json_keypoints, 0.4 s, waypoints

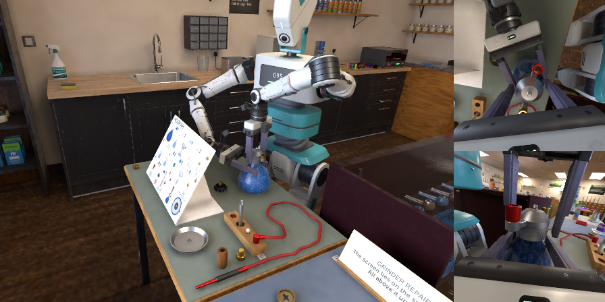R 301 75 101, -26 95 -14, 96 26 0, 86. L 307 53 146, 0 1 -100, -100 -10 0, 84. Base. Camera 1171 797 687, -62 -66 -42, -74 67 3
{"right": {"points": [332.0, -39.8, 118.0, 249.6, 60.8, 100.8, 351.6, 88.7, 100.7]}, "left": {"points": [306.7, 51.9, 265.6, 255.1, 47.9, 145.6, 358.4, 57.8, 145.7]}, "base": [0.0, 0.0, 0.000]}

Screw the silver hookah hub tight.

{"right": {"points": [332.2, -40.0, 115.6, 252.3, 61.2, 97.7, 349.6, 87.7, 97.5]}, "left": {"points": [306.4, 52.9, 306.6, 259.2, 32.2, 186.5, 353.5, 75.2, 186.8]}, "base": [-0.2, 0.1, 0.000]}
